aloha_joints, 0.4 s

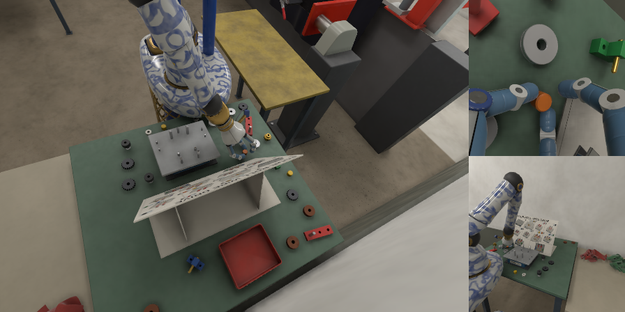R joints 35 39 36 143 -31 -17 29, 427 112 18, 36 46 -81, 93 -20 31, 25, tips 0 -19 144, 19 11 146, -18 12 145. Torso joints 576. Base. Camera 782 -200 725, -42 31 -85, 42 90 12
[0.612, 0.686, 0.635, 2.490, -0.540, -0.301, 0.507, 0.18, 0.000, -0.019, 0.144, 0.019, 0.011, 0.146, -0.018, 0.012, 0.145, 0.576, 0.000, 0.000, 0.000]

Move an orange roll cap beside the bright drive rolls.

[0.613, 0.681, 0.637, 2.494, -0.537, -0.297, 0.509, 0.34, 0.000, -0.040, 0.150, 0.020, 0.012, 0.146, -0.030, 0.014, 0.148, 0.575, 0.000, 0.000, 0.000]
